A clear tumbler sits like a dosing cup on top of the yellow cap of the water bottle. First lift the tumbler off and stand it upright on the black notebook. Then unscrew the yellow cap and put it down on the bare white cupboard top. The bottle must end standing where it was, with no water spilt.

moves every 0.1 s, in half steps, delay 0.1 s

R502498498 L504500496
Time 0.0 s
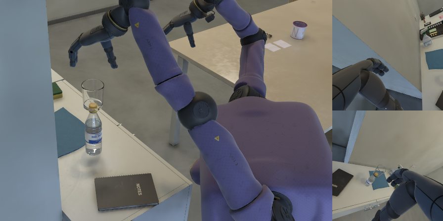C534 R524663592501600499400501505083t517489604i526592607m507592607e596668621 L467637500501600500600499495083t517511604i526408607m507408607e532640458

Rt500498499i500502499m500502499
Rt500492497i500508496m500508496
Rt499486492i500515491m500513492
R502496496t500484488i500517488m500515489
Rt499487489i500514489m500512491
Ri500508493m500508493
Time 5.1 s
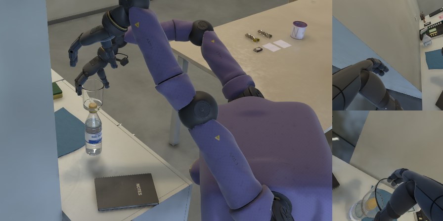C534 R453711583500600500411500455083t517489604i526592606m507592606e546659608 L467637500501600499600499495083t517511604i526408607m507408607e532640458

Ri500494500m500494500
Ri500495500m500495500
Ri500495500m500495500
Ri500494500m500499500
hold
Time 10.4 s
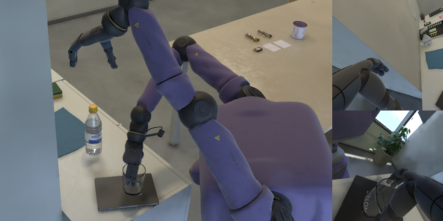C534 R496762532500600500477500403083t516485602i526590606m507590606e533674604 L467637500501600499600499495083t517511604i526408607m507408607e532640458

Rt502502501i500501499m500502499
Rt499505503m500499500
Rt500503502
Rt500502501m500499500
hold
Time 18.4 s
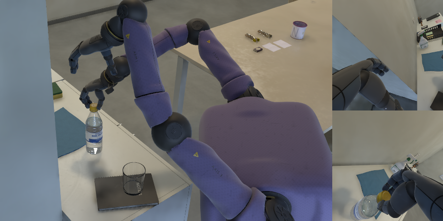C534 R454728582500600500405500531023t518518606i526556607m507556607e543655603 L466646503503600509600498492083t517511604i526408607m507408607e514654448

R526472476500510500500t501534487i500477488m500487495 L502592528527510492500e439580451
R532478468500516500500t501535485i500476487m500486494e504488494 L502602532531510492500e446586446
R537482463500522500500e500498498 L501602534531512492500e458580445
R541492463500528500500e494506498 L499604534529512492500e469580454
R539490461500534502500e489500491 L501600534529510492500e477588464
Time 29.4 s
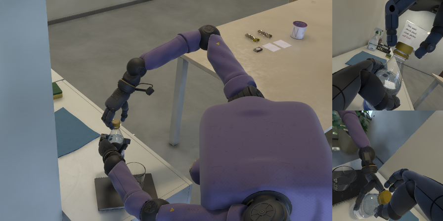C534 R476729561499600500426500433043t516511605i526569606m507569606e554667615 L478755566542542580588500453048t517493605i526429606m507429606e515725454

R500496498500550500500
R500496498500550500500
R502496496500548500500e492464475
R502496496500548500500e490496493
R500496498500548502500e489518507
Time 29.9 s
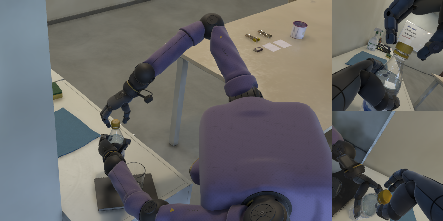C534 R476729561500600500404500472043t516511605i526569606m507569606e554653608 L478755566542542580588500453048t517493605i526429606m507429606e514725454

R500496500500556502500e481530509
R502496498498572502500e468532502
R502494498498584502500t500505500i500495500m500495500e453508478
R500494498500592502500
R502496496500590502500i500495500m500495500e438478443
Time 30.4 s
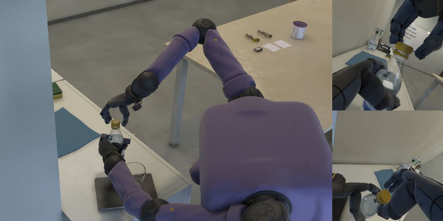C534 R476729561500600500406500535038t516513605i526567607m507567607e548658608 L478755566542542580588500453048t517493605i526429606m507429606e515725454

R502496496500572502500t500504500i500495500m500495500e449502462
R502496500500548502500t500504500i500495500m500495500
R504496500500524500500i500495500m500495500
Rt500504500i500501500m500501500 Lt500468494m500516497
Rt500504500m500501500
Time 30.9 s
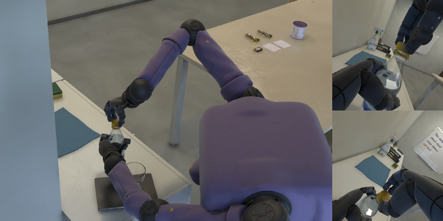C534 R476729561500600500433500575027t517518606i526561607m507561607e538656599 L478755566542542580588501453048t516493605i526429606m507429606e515725454

R502496498500494500500t501508499i500492498m500495499
R502496498500476500500t502520494i500481494m500488497
R502496498500454500500t503532487i500474489m500484495
R502496498500428498500t503533486i500475488
R502498498502412498500t503534485i500474488m500485495e554538558
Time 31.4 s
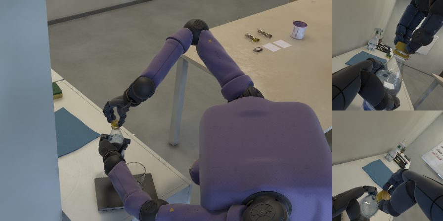C534 R476729561500600500417500556023t518521605i526559607m507559607e541657602 L478755566542542580588500453048t516493605i526429607m507429607e515725454

R504498498502408500500
R504500498502412500500e544506527
R502500496500426498500t502534485e526476502
R502500496500440498500
R502502498502446498500e504498500
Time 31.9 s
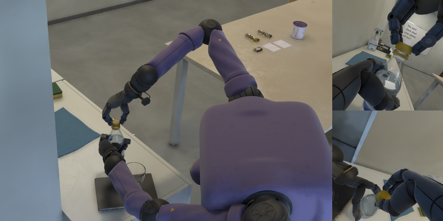C534 R476729561500600500403500477022t518522606i526559607m507559607e555660613 L478755565542542580588501453048t516493605i526430607m507430607e515725454

R504502500502448498500 L504496498
R506502498500448498500
R504502498500448498500
R504502498502448498500
R506504498502444498500
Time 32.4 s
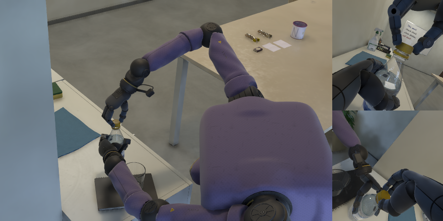C534 R476728561499600500424499435022t518521606i526559607m507559607e555666615 L478755566542542580588501453048t516493605i526430607m507430607e515725454

R506504498502438498500
R506504498502432496500
R504504498502424496500
R504502498502416496500
R506502498502406496500
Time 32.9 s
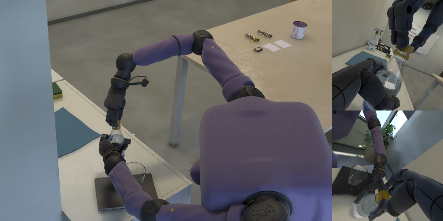C534 R476728562499600500472500404022t518521606i526559607m507559607e548672614 L478755566542542580588501453048t516493605i526430607m507430607e515725454

R506502496502402498500t501534485
R504502496502402498500
R504502498502402496500
R504502498502412496500
R504500498502432496500
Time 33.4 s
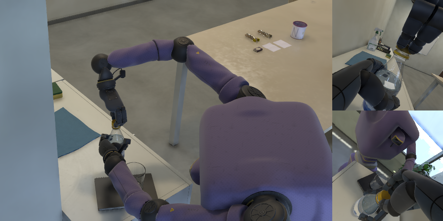C534 R476728561499600499557500418022t517521606i526559607m507559607e531674602 L478755566542542580588501453048t516493605i526430607m507430607e515725454

R506498498502456496500
R506496498502480498500
R504486496 Lt502467494
R504472496
R504468496
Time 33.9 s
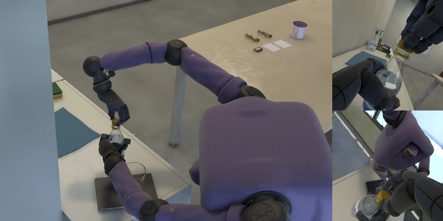C534 R476726561500600500576500435022t517521606i526559607m507559607e525673596 L478755566542542580588501453048t516493605i526430607m507429607e515725454

R504472498
R504480498 Lm500514497
hold
hold
hold
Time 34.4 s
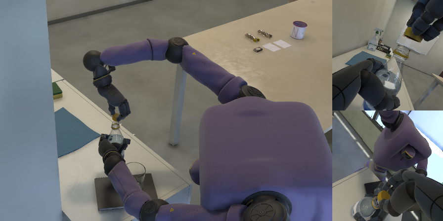C534 R476722561500600500576500435022t517521606i526559607m507559607e526672596 L478755566542542580588501453048t516493605i526429607m507429607e515725454

R504496500500504500500
R508496505500510500500
R513498513500518500500
R517498517500524500500
R518498521500532502500t500534485i500475488
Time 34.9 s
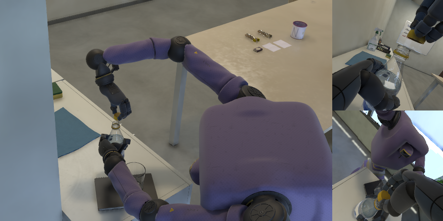C534 R478722564500600500570500428022t517521606i526559607m507559607e528672598 L478755566542542580588501453048t516493605i526429607m507429607e515725454

R522498526500536502500
R524498528500538500500
R522496528500538500500
R520496526500538500500
R522498526500538500500
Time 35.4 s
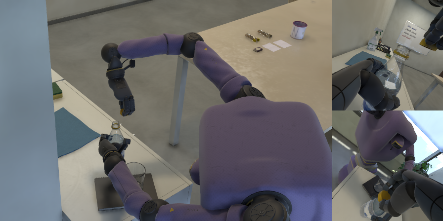C534 R483722572500600500538500407022t516521605i526559607m507559607e542673611 L478755566542542580588501453048t516493605i526429607m507429607e515725454

R522498528500538500500
R522498528500538502500
R520504522500538500500
R517512517500538500500
R513520513500538500500
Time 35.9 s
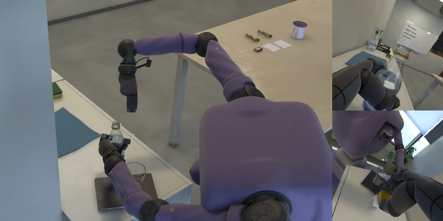C534 R488723579500600500506500400022t516521605i526559607m507559607e553675618 L478755566542542580588501453048t516493605i526429607m507429607e515725454

R509528511500538502500
R508532507500538502500
R508536505500536500500
R506538502500536500500
R506538502500538502500
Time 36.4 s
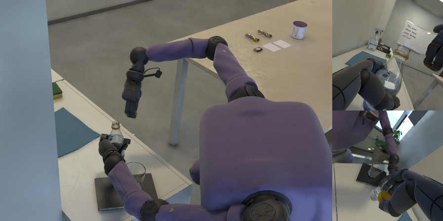C534 R490733582500600500471500404022t516521605i526559607m507559607e564681622 L478755566542542580588501453048t516493605i526429607m507429607e515725454

R506538504500538502500
R506536504500538500500
R506538502500538500500
R506538502500538502500
R506536504500538502500
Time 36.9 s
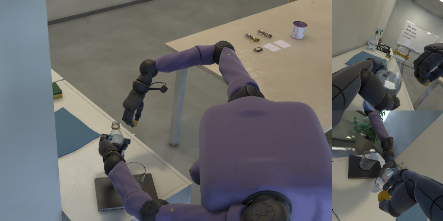C534 R491745583500600500436500423022t516521605i526559607m507559607e573687625 L478755566542542580588501453048t516493605i526429607m507429607e515725454

R506536504500538500500t503534485
R506538504500538500500
R506538502500538500500
R506540502500538500500
R506544504500536502500
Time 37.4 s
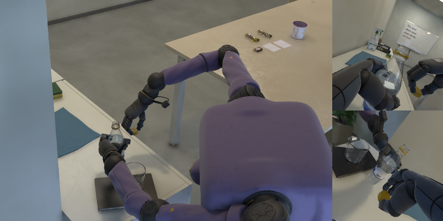C534 R492756585500600500413500451022t516521605i526559607m507559607e577691625 L478755566542542580588501453048t516493605i526429607m507429607e515725454

R506556502500528502500
R504566502502520500500e464486497
R502572500502512500500e446478492
R500568500500506502500e441484488
R502556498e455492491
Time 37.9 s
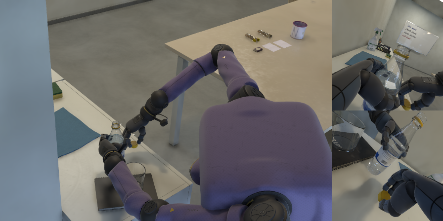C534 R492773586500600500406500465022t516521605i526559607m507559607e571689625 L478755566542542580588501453048t516493605i526429607m507429607e515725454

R502536498e465500491
R502518498e478500494
R502506500t501527490i500481492m500489496e488500497
Rt500510498i500493498m500496499e490500497
Rt500499500i500501500m500501500
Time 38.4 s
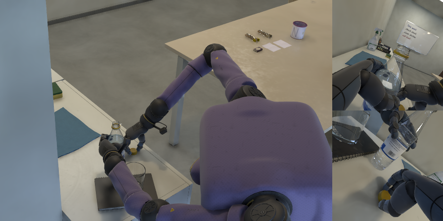C534 R492780586499600499406499466023t516521606i526559607m507559607e564689623 L478755566542542580588501453048t516493605i526429607m507429607e515725454

Rt500497500i500504500m500504500
Rt500496500i500505500m500505500
Rt500484499i500516499m500516499 Lt502468494m500515497
Rt500483500i500514500m500514500
Rt501483499m500508500
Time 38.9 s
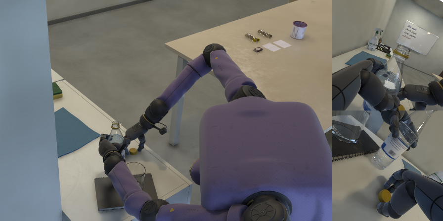C534 R492781586500600500406500466043t516512605i526570607m507570607e563688623 L478755566542542580588500453048t517493605i526429607m507429607e515725454

Rt501489499i500501500m500501500
Rt501495499
Rt500504500
Rt499507501i500498500
R502498498
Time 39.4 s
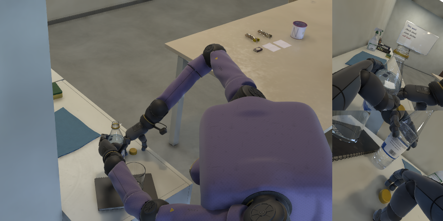C534 R492781586500600500406500466058t517502605i526575606m507575606e564689623 L478755566542542580588501453048t517493605i526429607m507429607e515725454

hold
Rt500506500i500496500m500498500
Rt501512500i500492499m500496500
Rt501517499i500489498m500494499
Rt501512499i500493499m500497499
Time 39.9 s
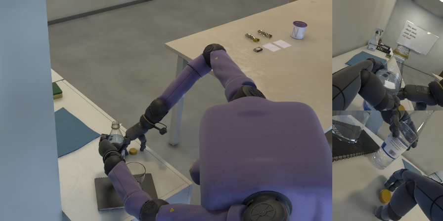C534 R492781586500600500406500466047t517508606i526571606m507571606e564689623 L478755566542542580588501453048t517493605i526429607m507429607e515725454

Rt500496500i500505501m500505501
Rt500490500i500507501m500507501
Rt500488501
Rt500490500
R504498500
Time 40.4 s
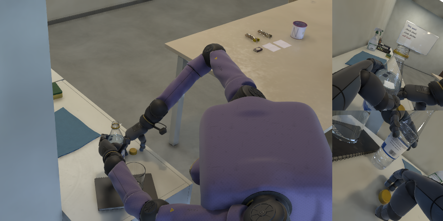C534 R492781586500600500406500466052t517506606i526574606m507574606e563688623 L478755566542542580588501453048t517493605i526429607m507429607e515725454

R504488500
R502476498t500501500
R500456496500504500500t500504500
R500440496500508500500
R500422494500514500500
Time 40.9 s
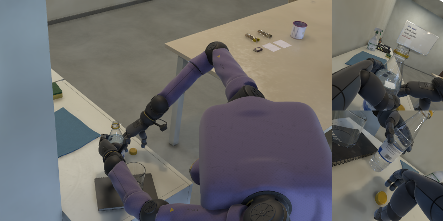C534 R492773586500600500405500469054t517505605i526574606m507574606e567685624 L478755566542542580588501453048t517493605i526429607m507429607e515725454

R501410492500520500500
R499402490500528500500
R499400490500534500500
R497398492500536500500
R497400492500538500500
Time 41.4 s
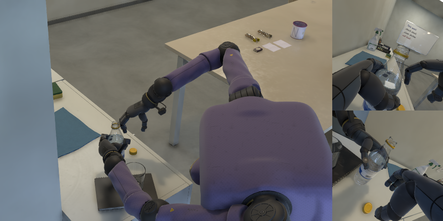C534 R491750584500600500400500491053t517506605i526574606m507574606e576687625 L478755566542542580588501453048t517493605i526429607m507429607e515725454

R497402490500538500500
R497410486500538502500 Lt500468494
R493424481500538502500
R488440477500536500500
R484458473500536500500
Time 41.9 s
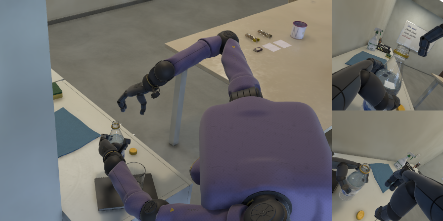C534 R489728581499600500404500527053t517506605i526574606m507574606e573675623 L478755566542542580588501453048t517493605i526429607m507429607e515725454

R482474469500538500500
R480482466500538500500
R479482464500538502500
R477484462500536502500
R477488460500534500500e434468445
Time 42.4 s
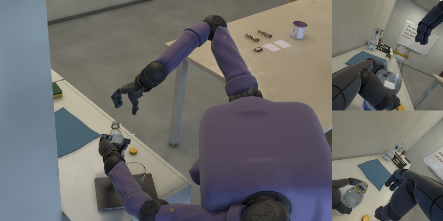C534 R483722572500600500419500559053t517506605i526574606m507574606e557655611 L478755566542542580588500453048t517493605i526429607m507429607e515725454

R477498460500528500500
R477508460500522502500e441498459
R480520466500514502500e446518474
R486532475e457530489
R493536485500502500500e468536500
